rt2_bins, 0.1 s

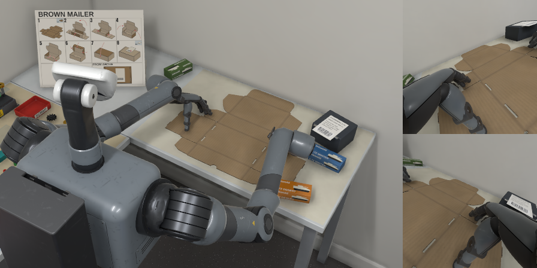R 728 -220 822, 0 35 -93, 100 7 3, 96, tips 17 -13 122, 29 106 123, 6 107 125, -18 107 121. L 749 112 822, -5 -35 -94, -98 21 -3, 96, tips 17 13 122, 29 -106 123, 6 -107 125, -18 -107 121. Base. Camera -505 -554 2035, 66 34 -67, 48 -88 2

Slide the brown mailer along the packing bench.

0 128 128 128 128 128 128 0 128 128 128 128 128 128 128 128 128 128 128 128 128 128 128 128 128 128 0 128 128 128 128 128 128 128 128 128 128 128 128 128 128 128
